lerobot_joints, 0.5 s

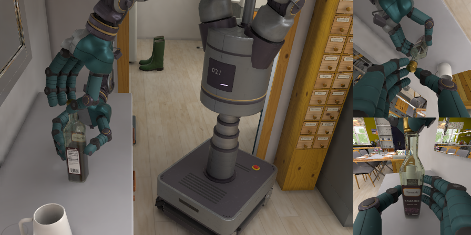R joints 23 76 18 81 122 40 -97, 997 -29 968, 80 56 -21, 57 -82 0, 56, tips 0 -42 231, 37 41 234, 0 42 235, -37 42 235. L joints -13 66 -10 45 5 52 -85, 1016 -22 1145, 31 -29 -90, 5 96 -29, 15, tips 0 21 231, 37 -21 234, 0 -22 234, -37 -18 233. Torso joints 229. Camera 1552 773 1649, -70 -51 -51, -62 78 7
{"right_j1.pos": 23.1, "right_j2.pos": 76.3, "right_j3.pos": 17.6, "right_j4.pos": 80.8, "right_j5.pos": 121.7, "right_j6.pos": 39.9, "right_j7.pos": -97.0, "right_grip.pos": 28, "right_thumb_x.pos": 0.0, "right_thumb_y.pos": -42.4, "right_thumb_z.pos": 231.4, "right_index_x.pos": 36.8, "right_index_y.pos": 41.5, "right_index_z.pos": 234.5, "right_middle_x.pos": 0.0, "right_middle_y.pos": 41.6, "right_middle_z.pos": 234.5, "right_ring_x.pos": -36.8, "right_ring_y.pos": 41.6, "right_ring_z.pos": 234.7, "left_j1.pos": -12.8, "left_j2.pos": 65.5, "left_j3.pos": -9.6, "left_j4.pos": 45.1, "left_j5.pos": 4.6, "left_j6.pos": 51.8, "left_j7.pos": -85.4, "left_grip.pos": 7, "left_thumb_x.pos": 0.0, "left_thumb_y.pos": 21.1, "left_thumb_z.pos": 230.7, "left_index_x.pos": 36.8, "left_index_y.pos": -20.7, "left_index_z.pos": 233.8, "left_middle_x.pos": 0.0, "left_middle_y.pos": -22.1, "left_middle_z.pos": 234.3, "left_ring_x.pos": -36.8, "left_ring_y.pos": -17.8, "left_ring_z.pos": 232.6, "t1.pos": 228.9}

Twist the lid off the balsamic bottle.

{"right_j1.pos": 23.0, "right_j2.pos": 76.4, "right_j3.pos": 17.6, "right_j4.pos": 80.6, "right_j5.pos": 121.7, "right_j6.pos": 39.8, "right_j7.pos": -97.0, "right_grip.pos": 20, "right_thumb_x.pos": 0.0, "right_thumb_y.pos": -22.6, "right_thumb_z.pos": 226.1, "right_index_x.pos": 36.9, "right_index_y.pos": 30.8, "right_index_z.pos": 232.1, "right_middle_x.pos": 0.0, "right_middle_y.pos": 31.0, "right_middle_z.pos": 232.1, "right_ring_x.pos": -36.9, "right_ring_y.pos": 30.2, "right_ring_z.pos": 232.0, "left_j1.pos": -21.9, "left_j2.pos": 63.7, "left_j3.pos": -21.4, "left_j4.pos": 53.6, "left_j5.pos": 3.4, "left_j6.pos": 43.8, "left_j7.pos": -57.1, "left_grip.pos": 0, "left_thumb_x.pos": 0.0, "left_thumb_y.pos": 3.3, "left_thumb_z.pos": 223.5, "left_index_x.pos": 36.9, "left_index_y.pos": -10.6, "left_index_z.pos": 230.6, "left_middle_x.pos": 0.0, "left_middle_y.pos": -9.7, "left_middle_z.pos": 230.0, "left_ring_x.pos": -36.9, "left_ring_y.pos": -12.4, "left_ring_z.pos": 231.0, "t1.pos": 228.9}
